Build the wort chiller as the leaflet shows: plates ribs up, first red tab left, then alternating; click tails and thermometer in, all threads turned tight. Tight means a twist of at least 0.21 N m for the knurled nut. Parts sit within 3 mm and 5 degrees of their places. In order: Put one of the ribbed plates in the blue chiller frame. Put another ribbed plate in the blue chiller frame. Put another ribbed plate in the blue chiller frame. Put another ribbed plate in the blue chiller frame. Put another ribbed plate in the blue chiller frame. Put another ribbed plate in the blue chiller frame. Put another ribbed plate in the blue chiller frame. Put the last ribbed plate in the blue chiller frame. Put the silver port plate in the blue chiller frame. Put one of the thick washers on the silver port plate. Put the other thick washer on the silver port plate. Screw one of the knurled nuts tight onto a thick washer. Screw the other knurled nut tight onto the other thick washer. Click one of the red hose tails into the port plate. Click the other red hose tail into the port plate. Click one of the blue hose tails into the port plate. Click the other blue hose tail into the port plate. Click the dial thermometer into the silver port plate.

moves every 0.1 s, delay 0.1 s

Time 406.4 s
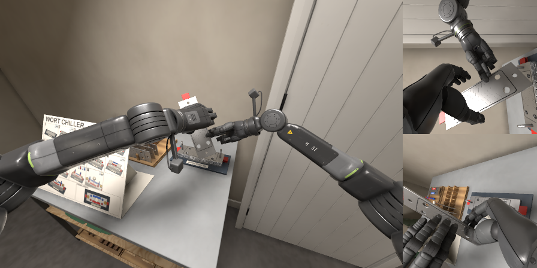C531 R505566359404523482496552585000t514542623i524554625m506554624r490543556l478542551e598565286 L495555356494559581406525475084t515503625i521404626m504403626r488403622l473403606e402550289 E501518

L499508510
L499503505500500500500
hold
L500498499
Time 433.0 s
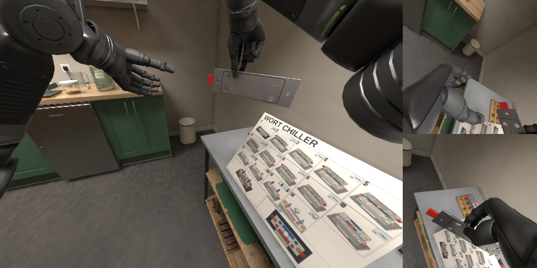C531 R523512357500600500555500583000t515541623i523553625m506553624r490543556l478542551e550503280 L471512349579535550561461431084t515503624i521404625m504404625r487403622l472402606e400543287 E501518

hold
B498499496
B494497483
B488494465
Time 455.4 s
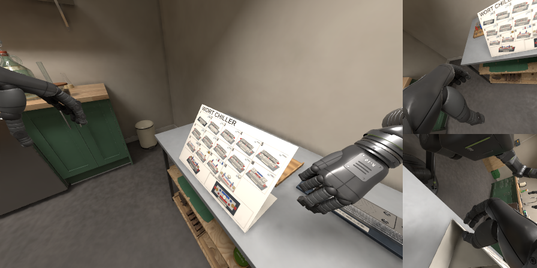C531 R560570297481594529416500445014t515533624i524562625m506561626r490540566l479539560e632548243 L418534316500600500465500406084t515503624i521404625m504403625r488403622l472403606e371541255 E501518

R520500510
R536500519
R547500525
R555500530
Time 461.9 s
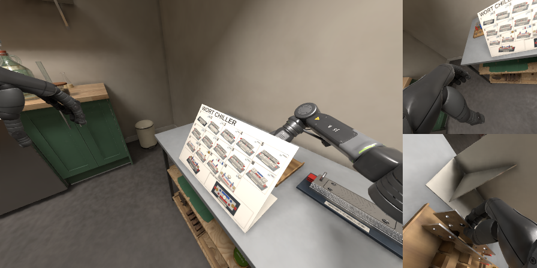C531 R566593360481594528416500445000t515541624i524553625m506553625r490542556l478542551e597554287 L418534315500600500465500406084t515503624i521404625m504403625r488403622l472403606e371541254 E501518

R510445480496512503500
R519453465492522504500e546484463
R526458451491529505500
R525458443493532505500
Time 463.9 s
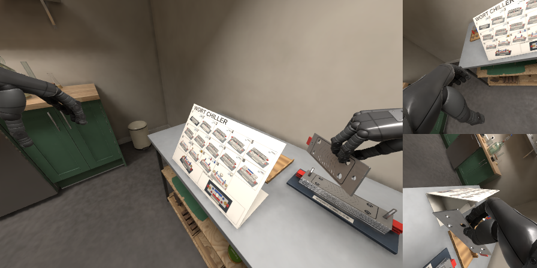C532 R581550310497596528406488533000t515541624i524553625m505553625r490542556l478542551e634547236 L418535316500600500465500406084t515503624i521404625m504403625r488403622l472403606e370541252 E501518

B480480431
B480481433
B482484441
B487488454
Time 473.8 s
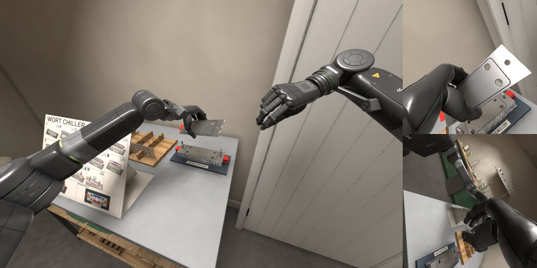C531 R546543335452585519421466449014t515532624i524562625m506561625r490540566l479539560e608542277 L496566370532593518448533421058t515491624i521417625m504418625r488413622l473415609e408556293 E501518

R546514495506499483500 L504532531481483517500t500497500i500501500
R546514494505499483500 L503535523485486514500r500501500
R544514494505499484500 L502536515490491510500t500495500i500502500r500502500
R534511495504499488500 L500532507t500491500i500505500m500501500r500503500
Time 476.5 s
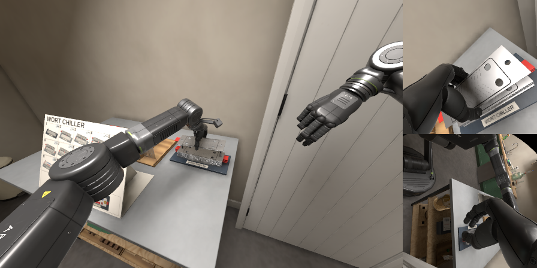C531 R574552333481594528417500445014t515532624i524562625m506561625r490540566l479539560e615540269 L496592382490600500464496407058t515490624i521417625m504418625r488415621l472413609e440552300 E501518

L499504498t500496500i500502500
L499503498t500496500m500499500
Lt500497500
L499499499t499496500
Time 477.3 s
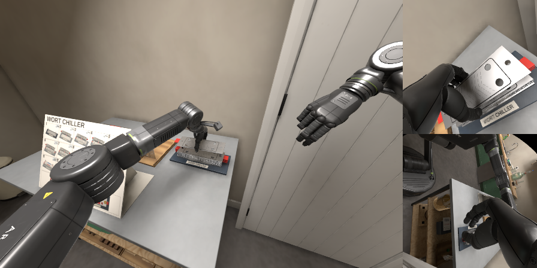C531 R574552333481594528417500445014t515532624i524562625m506561625r490540566l479539560e615540269 L496594382490599500464496407059t515491624i521417625m504417625r488415621l472413609e440553300 E501518

L500499499497500501500t499493499i500504500
L499499499496500502500t499495499i500503500m500499500
L499499499497500502500t499496500
L499499499499500502500t499496500i500502500
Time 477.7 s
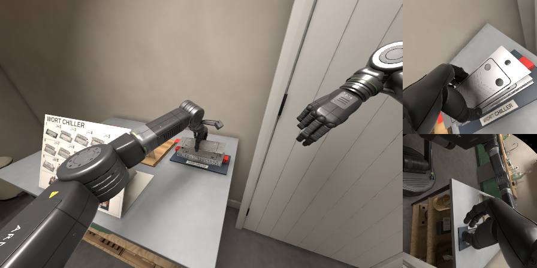C531 R574552333481594528417500445014t515532624i524562625m506561625r490540566l479539560e615540269 L496594382487599496464491407059t515491624i521417625m504417625r488415621l472414609e443553300 E501518

L499500499500499503500t499497500
L499501499500500504500t499495500
L500501499501500503500t499492500i500503500
Li500504500m500501500
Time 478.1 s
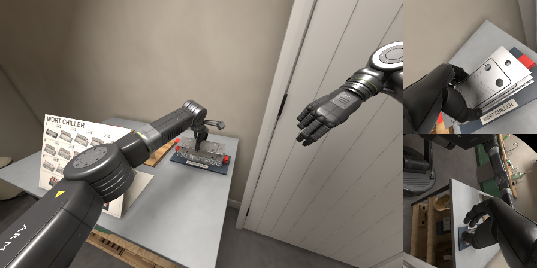C531 R574552333481594528417500445014t515532624i524562625m506561625r490540566l479539560e615540269 L496595382483598495465489407060t515492624i521417625m504417625r488415621l472414609e446552300 E501518

Lt500491500
hold
Lt500492500
Lt499493500i500503500
L499498499499500501500
L499498499496500502500
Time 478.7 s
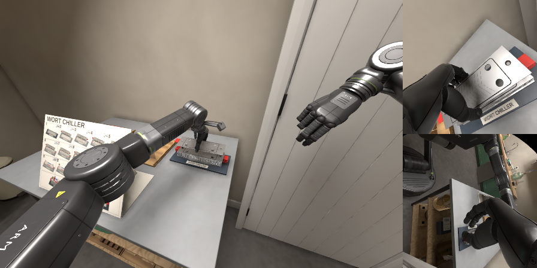C531 R574552333481594528417500445014t515532624i524562625m506561625r490540566l479539560e615540269 L496595382483598496465490407059t515492625i521418625m504418625r488416621l472414609e446552300 E501518

L499498500495500502500t500490499i500504500r500501500
L500498499495500502500
L499498500495500502500
L499498499495500502500t500492500i500502500
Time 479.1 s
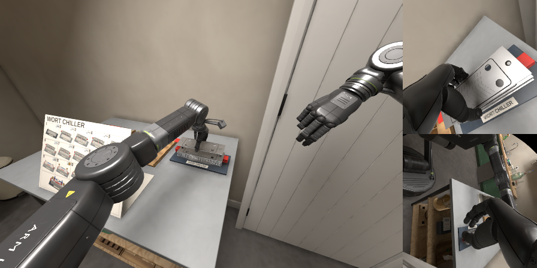C531 R574552333481594528417500445014t515532624i524562625m506561625r490540566l479539560e615540269 L496596382480597490466483407058t515491624i521418625m504418625r488416621l472414609e453551299 E501518

L499499499t499493500i500501500m500499500
L499500498498500501500t499494500e534495489
Re499497500 L499502497t500494500e526498492
L499503497t500491500i500502500e512501496
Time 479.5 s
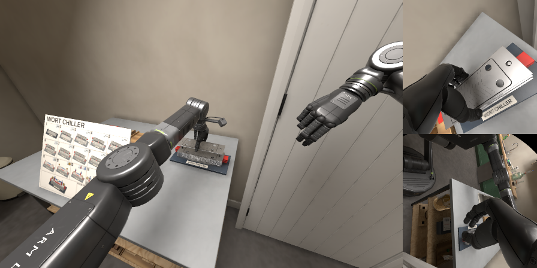C531 R574552333481594528417500445014t515532624i524562625m506561625r490540566l479539560e615540269 L496596382478596485466478409060t515493624i521418625m504417625r488416621l472414609e466549296 E501518

L498502498t500488499i500504500m500501500r500501500e498502501
Lt500487499
Lt500489500
Lt500492500i500502500
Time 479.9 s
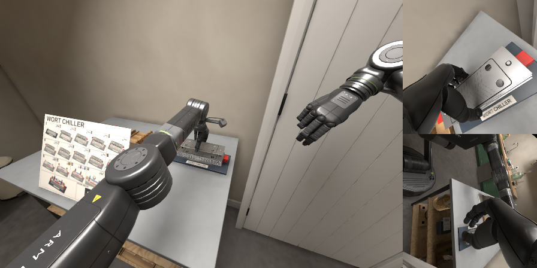C531 R574552333481594528417500445014t515532624i524562625m506561625r490540566l479539560e615539269 L496597382478596484466477409059t515492624i521419625m504418625r488417621l472414609e469549295 E501518

Lt500493500m500499500
Lt500495500i500501500
L499501497e493502502
L499503497t500493500e488504503
L498504497t500488499i500503500m500501500r500501500e487505503
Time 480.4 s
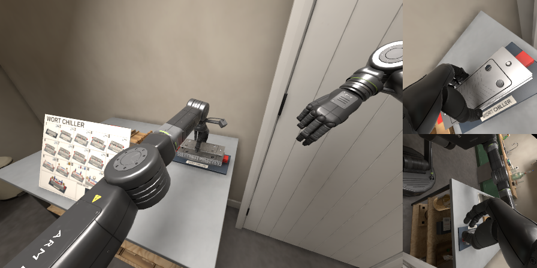C531 R574552333481594528417500445014t515532624i524562625m506561625r490540566l479539560e615539269 L496597382478596484466477409060t515493624i521419625m504417625r488417621l472414609e468549296 E501518

L498504497t500485499i500504500m500502500e490504502
Lt500488499r500501500e496503500
Lt500491500i500503500m500501500
Lt500493500i500502500m500499500
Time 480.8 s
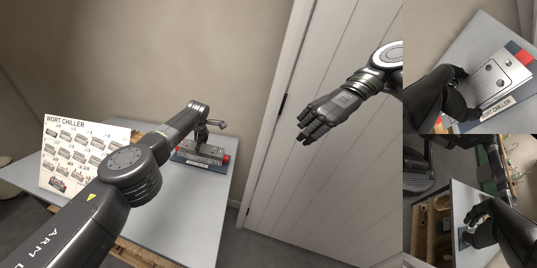C532 R574552333481594528417500445014t515532624i524562625m506561625r490540566l479539560e615539269 L496599382478596484466477409058t515492624i521419625m504419625r488418621l472414609e464551297 E501518

Lt500494500i500501500m500498500
Lt500495500
Lt500498500i500501500m500501500
Lt500499500i500501500m500501500
Lt500501500i500499500m500500501r500499500l500499500
Lt500501500i500498500m500498500r500497500l500498500
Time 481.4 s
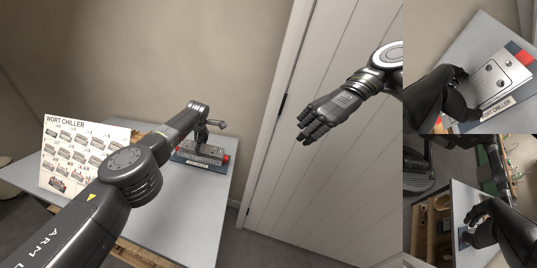C532 R574552333481594528417500445014t515532624i524562625m506561625r490540566l479539560e615539269 L496599382478596484466477409060t515493624i521418625m504418625r488418621l472414609e464551297 E501518

Lt500502500i500497500m500497500l501499500
Lt500504500i500495500m500495500r500495500l500496499
Lt500508500i500490500m500490500r500489500l500492497
Lt500511500i500487500m500487500r500484500l499489496
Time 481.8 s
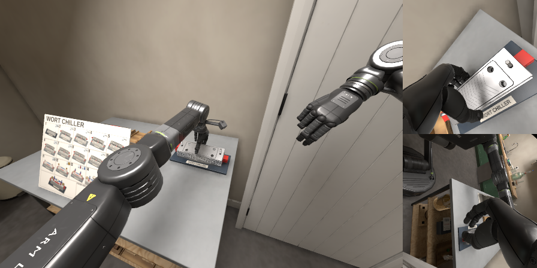C532 R574552332481594528417500445014t515532624i524562625m506561625r490540566l479539560e615539269 L496599382478596484466477409068t515496624i521413625m504413625r488412622l473410609e464551297 E501518

Lt500507500m500490500r500489500l500493497
Lr500497500
hold
hold
Le510500497
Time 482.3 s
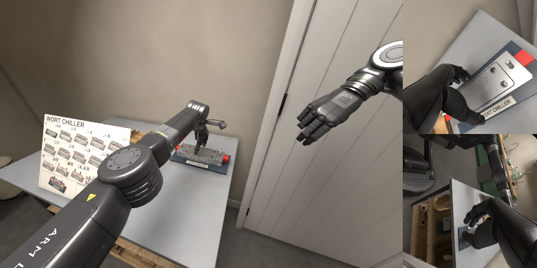C532 R574552333481594528417500445014t515532624i524562625m506561625r490540566l479539560e615539269 L496599382478596484466477409088t515505624i521402625m504401626r488400622l472402605e464551297 E501518

L499499498e522498493
Le520498493
hold
L498498498501500500500e497501501
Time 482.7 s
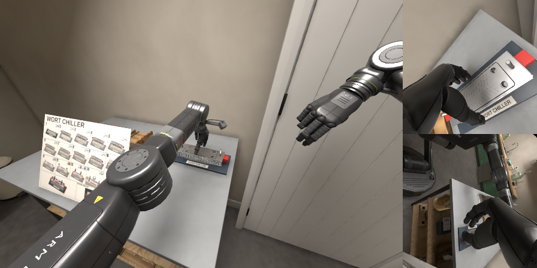C532 R574552333481594528417500445014t515532624i524562625m506561625r490540566l479539560e615539269 L496599382478596484466477409088t515505624i521402625m504401626r488401622l472401605e470550295 E501518

hold
hold
hold
hold
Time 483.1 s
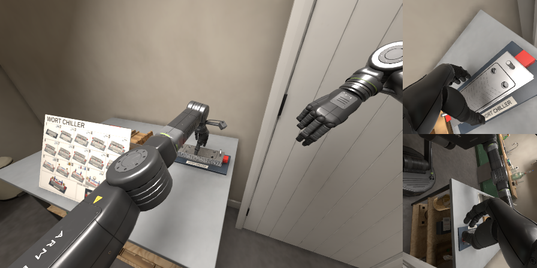C531 R574552333481594528417500445014t515532624i524562625m506561625r490540566l479539560e615539269 L496599383478596485466478409088t515505624i521402625m504401626r488401622l472401605e469550296 E501518

hold
L498499497
L498498498501500499500e492501503
L498494498502500496500e467503510
L496491495503499494500e449503513
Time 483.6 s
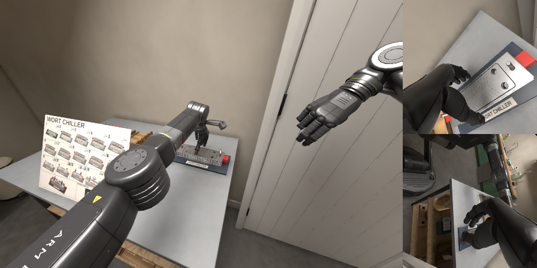C531 R574553333481594528417500445014t515532624i524562625m506561625r490540566l479539560e615539269 L496599383479597485466479408088t515505624i521402625m504401626r488401622l472401605e468551296 E501518

L495490494503499492500e451503510
L496489494503499492500
L498488496504499492500
L498483495506498489500
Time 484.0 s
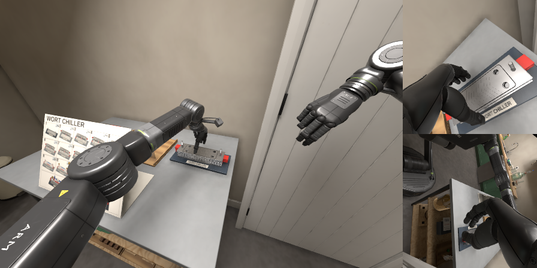C532 R574552332481594528417500445014t515532624i524562625m506561625r490540566l479539560e616539269 L496595381488599490466486407088t515505624i521402625m504401626r488401622l472401605e449551300 E501518

L495479494507498484500
L494473495506498486500
L496469497503499492500
L501460498
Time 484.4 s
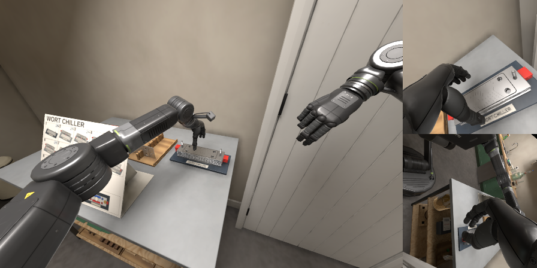C532 R574552333481594528417500445014t515532624i524562625m506561625r490540566l479539560e616539269 L495586381506600498467500406088t515505624i521402625m504401626r488401622l472401605e433552299 E501518

L501450498
L494446490e502471496
L485450478
L474465463
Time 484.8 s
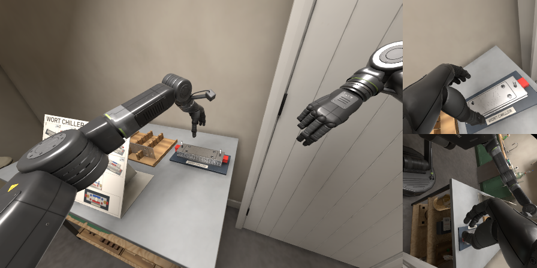C531 R574553333481594528417499445014t515532624i524562625m506561625r490540566l479539560e615539269 L494568378506600498467501406088t515505624i521402625m504401626r488401622l472401605e434543299 E501518

L467482451500500501500
L462493443e437502481
L460495438500501501500e438502476
L459495436e443501472
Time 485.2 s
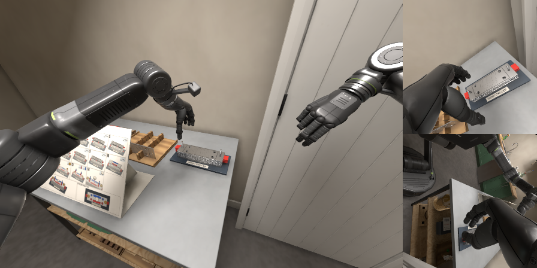C531 R574552333481594528417500445014t515532624i524562625m506561625r490540566l479539560e616539269 L482560359506600500467501406088t515505624i521402625m504401626r488401622l472401605e414540293 E501518

L459494435
L458494435499500501500
R499499499 L458496435
L456495440499501502500
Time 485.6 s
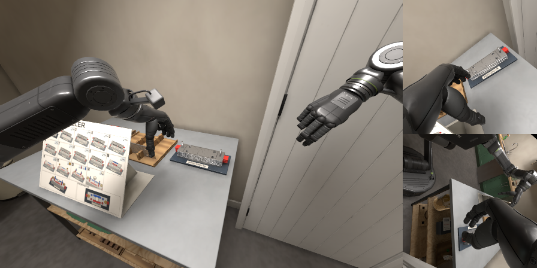C531 R574552333481594528417500445014t515532624i524562625m506561625r490540566l479539560e616539269 L465558334505600500467502406088t515505624i521402625m504401626r488401622l472401605e391541280 E501518

L453494447
L449492455499501502500e463504451
L445492462
L444491467500501501500
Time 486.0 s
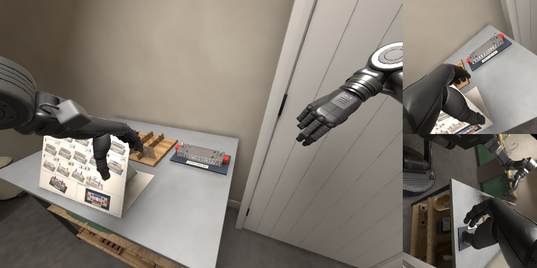C531 R574552333481594528417500445014t515532624i524562625m506561625r490540566l479539560e616539269 L446556313503600501466501406088t515505624i521402625m504401626r488401622l472401605e374543262 E501518

L443492469500501501500
L450492473500501502500
L461494478
L477496487
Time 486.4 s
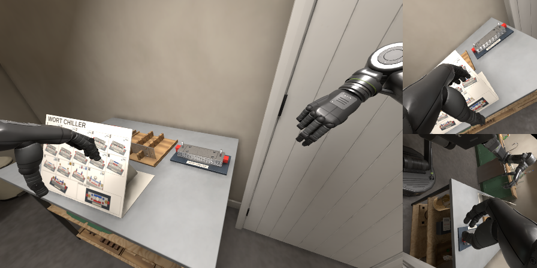C531 R574552333481594528417500445014t515532624i524562625m506561625r490540566l479539560e616539270 L425553302501600501465502406088t515505624i521402625m504401626r488401622l472401605e364548241 E501518

L489498494
hold
hold
hold
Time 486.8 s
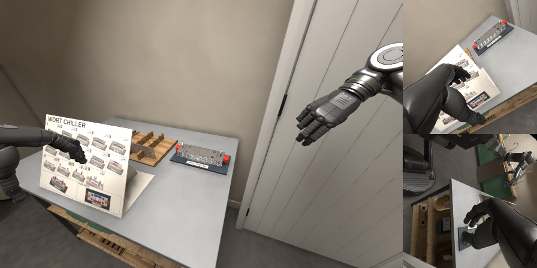C531 R574552333481594528417500445014t515532624i524562625m506561625r490540566l479539560e616539270 L421553300501600501465501406088t515505624i521402625m504401626r488401622l472401605e363549235 E501518

hold
hold
L501499499
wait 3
B501502504
B504509517
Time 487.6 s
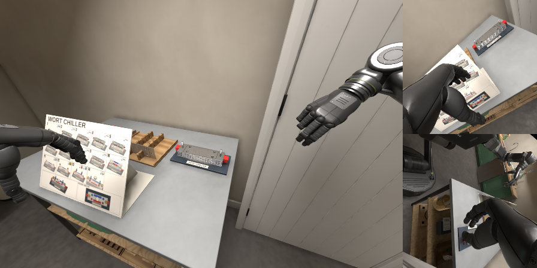C531 R574552333481594528417500445014t515532624i524562625m506561625r490540566l479539560e616539270 L421553300501600501465501406088t515505624i521402625m504401626r488401622l472401605e363549235 E501518

B509519535
B512528552
B515534563
B516537569
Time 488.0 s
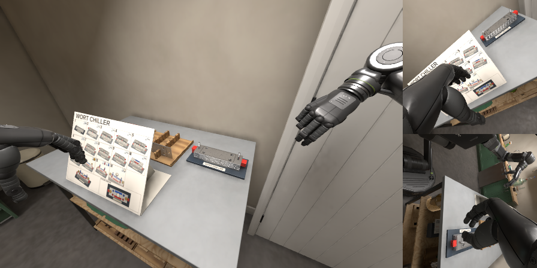C531 R574553334480594528417499445014t515532624i524562625m506561625r490540566l479539560e618539266 L420553300500600501465501406088t515505624i521402625m504401626r488401622l472401605e364549238 E501518

B515536566
B513532559
B510524544
B506514527
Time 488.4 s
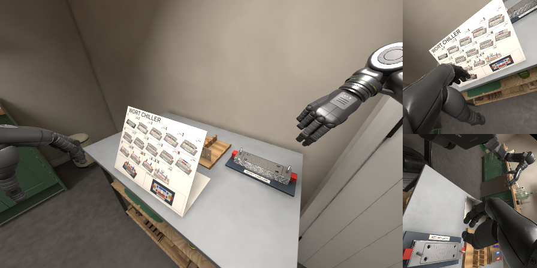C531 R575552333481594528417500445014t515532624i524562625m506561625r490540566l479539560e619539266 L421553300501600501465501406088t515505624i521402625m504401626r488401622l472401605e365549236 E501518

L504498499500500501500 B504506513
B507506516
B513513531
L497501502 B520522550
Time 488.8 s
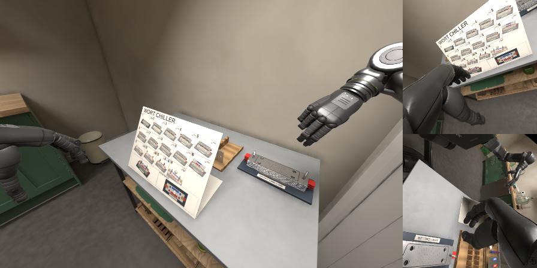C531 R575552333480594529417499445014t515532624i524562625m506561625r490540566l479539560e616539268 L421552300500600501465501406088t515505624i521402625m504401626r488401622l472401605e362549238 E501518

B525528562
B528531568
B527530565
B524527559
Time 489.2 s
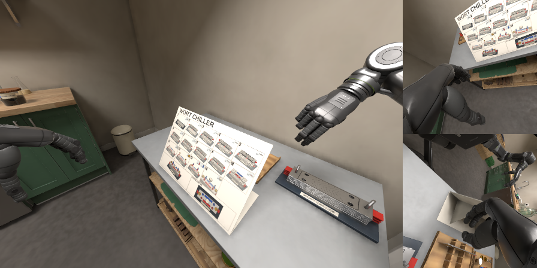C531 R574553333481594528417500445014t515532624i524562625m506561625r490540566l479539560e619539265 L421553300501600500465500406088t515505624i521402625m504401626r488401622l472401605e366549237 E501518

B519520546
B511512529
hold
hold
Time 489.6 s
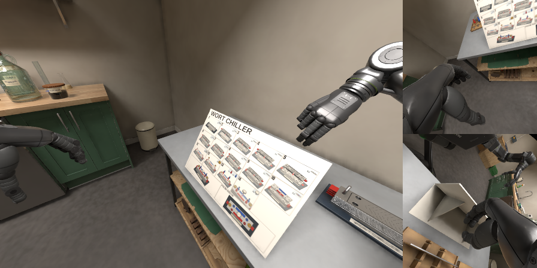C532 R575552333481594528417500445014t515532624i524562625m506561625r490540566l479539560e618539268 L421553299501600500465501406088t515505624i521402625m504401626r488401622l472401605e364549235 E501518

hold
hold
hold
hold
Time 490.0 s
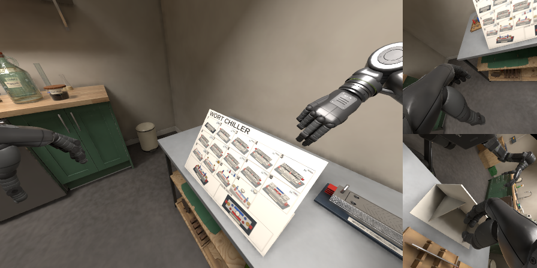C531 R574552333481594528417500445014t515532624i524562625m506561625r490540566l479539560e615539270 L421553300500600501465501406088t515505624i521402625m504401626r488401622l472401605e362549236 E501518

hold
hold
hold
hold
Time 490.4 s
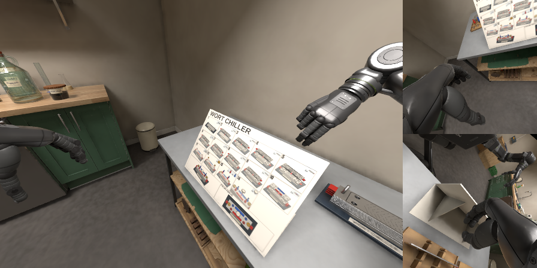C531 R574552333481594528417500445014t515532624i524562625m506561625r490540566l479539560e616539270 L421553300500600501465501406088t515505624i521402625m504401626r488401622l472401605e363549236 E501518

R501509506
R503520514
R506534523
R507543529
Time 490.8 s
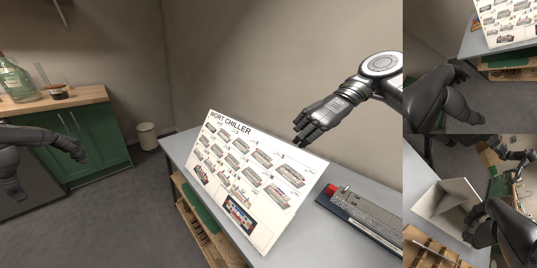C531 R575558337481594528417500445014t515532624i524562625m506561625r490540566l479539560e615540271 L421553300500600501465501406088t515505624i521402625m504401626r488401622l472401605e363549236 E501518

R507548533
R507548532
R506549525
R504548516
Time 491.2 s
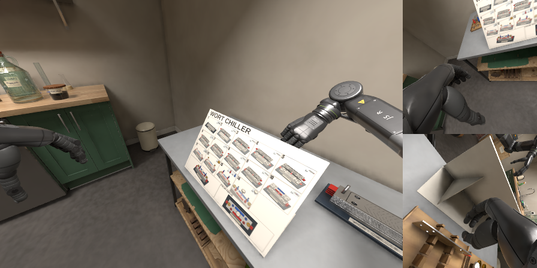C531 R578577350481594528417499445014t515532624i524562625m506561625r490540566l479539560e609547278 L421553300500600501465501406088t515505624i521402625m504401626r488401622l472401605e363549236 E501518

R503541507
R501532501
R501518499
hold
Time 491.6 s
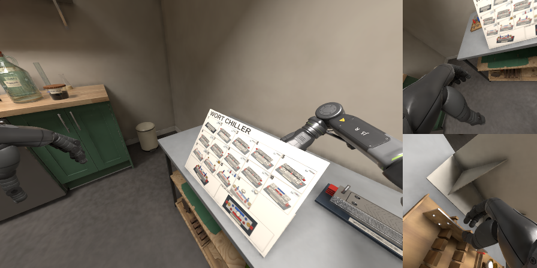C531 R579593353481594528417500445014t515532624i524562625m506561625r490540566l479539560e607554281 L421553300500600501465501406088t515505624i521402625m504401626r488401622l472401605e363549235 E501518

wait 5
R501499499
hold
hold
hold
R500505499
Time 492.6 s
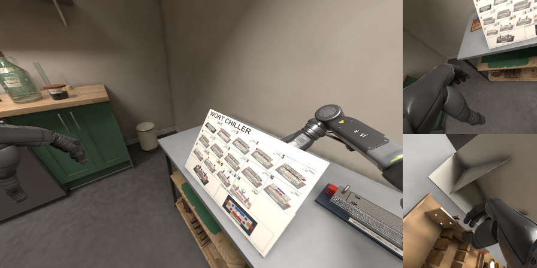C531 R579594353481594528417500445014t515532624i524562625m506561625r490540566l479539560e607555281 L421553300500600501465501406088t515505624i521402625m504401626r488401622l472401605e363549236 E501518

R500511499500501500500
R500515499
R500513499
R500507499
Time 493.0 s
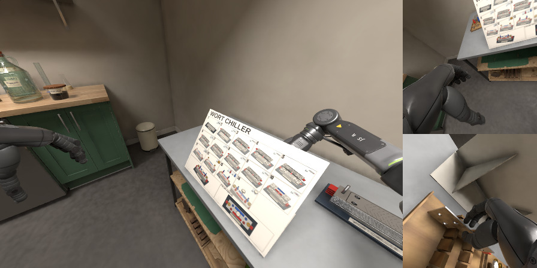C531 R579598353481594528416500445014t515532624i524562625m506561625r490540566l479539560e607556280 L421553300500600501465501406088t515505624i521402625m504401626r488401622l472401605e363549236 E501518

hold
hold
Rt500502500i500499500m500498500
Rt500504500i500496500m500495500
Rt500504500
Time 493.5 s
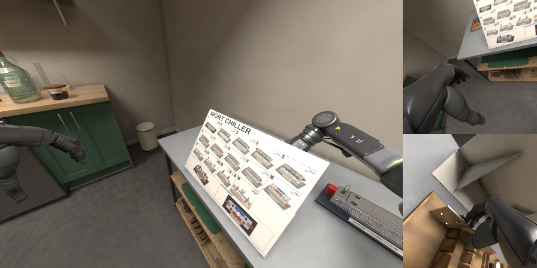C531 R579600353481594529416500445013t515533624i524561625m506560625r490540566l479539560e607557280 L421553300500600501465501406088t515505624i521402625m504401626r488401622l472401605e363549236 E501518

Rt500504500i500496500m500495500
Rt500504500i500496500m500495500
Rt500504500i500496500m500495500
Rt500504500i500496500m500499500
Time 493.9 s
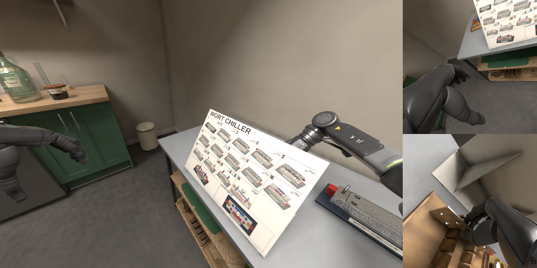C531 R579600353481594528416500445003t515538624i524556625m506555626r490540566l479539560e607557280 L421553300500600501465501406088t515505624i521402625m504401626r488401622l472401605e363549236 E501518

Rt500499500i499496500m500500499
Rt501509497i499497499m499494497r500500499
Rt503526488i497489495m499486493r500500497l500500498
Rt506540477i495482490m498479488
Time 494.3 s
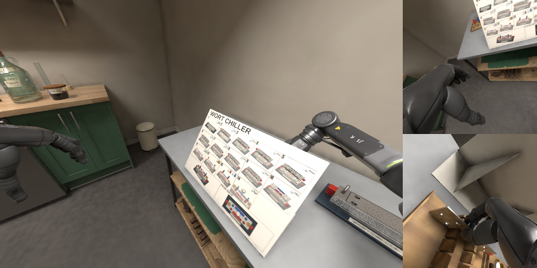C531 R579600353481594528416500445000t515539624i524554625m506554625r490540566l479539560e607557280 L421553300500600501465501406088t515505624i521402625m504401626r488401622l472401605e363549236 E501518

Rt506543473i495480489m497478486r500500497l501500497
Rr500500497
R501499499r500500497l501501498
Rr500500497l501500498
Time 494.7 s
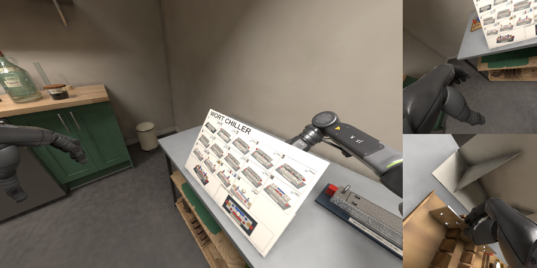C531 R579600353481594528416500445000t515540624i524553625m507553625r490540562l479540556e607557280 L421553300500600501465501406088t515505624i521402625m504401626r488401622l472401605e363549236 E501518

Rt507541474i495480489r500500497l500500498
hold
Rr500501497l500500498
R500493499
R500484499l500501498
